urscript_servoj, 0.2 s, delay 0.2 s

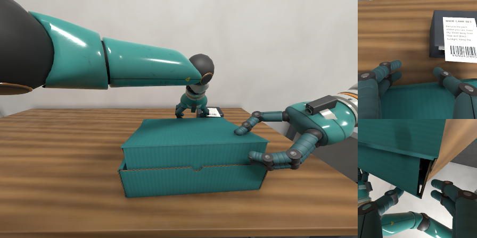R joints 65 80 -81 110 -24 32 -22, 408 -147 929, 10 86 -50, -96 -5 -28, 50, tips 0 -34 145, 12 33 147, -12 33 147. L joints 81 9 -64 51 -144 67 -31, 663 -51 881, 61 0 -79, -7 -100 -5, 59, tips 0 39 146, 12 -38 147, -12 -37 147. Torso joints 484. Base. Head 0 24. Camera 200 0 1075, 91 0 -40, 0 -100 0
servoj([1.1266, 1.4008, -1.4062, 1.9283, -0.4185, 0.5628, -0.3804]) # right
rq_move(153) # right
set_thumb([0.000, -0.034, 0.145]) # right
set_index([0.012, 0.033, 0.147]) # right
set_middle([-0.012, 0.033, 0.147]) # right
servoj([1.4143, 0.1537, -1.1160, 0.8904, -2.5209, 1.1645, -0.5489]) # left
rq_move(135) # left
set_thumb([0.000, 0.039, 0.146]) # left
set_index([0.012, -0.038, 0.147]) # left
set_middle([-0.012, -0.037, 0.147]) # left
set_torso([0.484])
set_base([0.000, 0.000, 0.0000])
set_head([0.0000, 0.4163])

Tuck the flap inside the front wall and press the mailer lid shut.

servoj([1.1243, 1.3901, -1.4165, 1.9155, -0.4170, 0.5773, -0.3640]) # right
rq_move(160) # right
set_thumb([0.000, -0.031, 0.145]) # right
set_index([0.012, 0.032, 0.147]) # right
set_middle([-0.012, 0.034, 0.147]) # right
servoj([1.4141, 0.1535, -1.1171, 0.8908, -2.5223, 1.1651, -0.5487]) # left
rq_move(134) # left
set_middle([-0.012, -0.038, 0.147]) # left
set_base([0.000, 0.000, 0.0001])
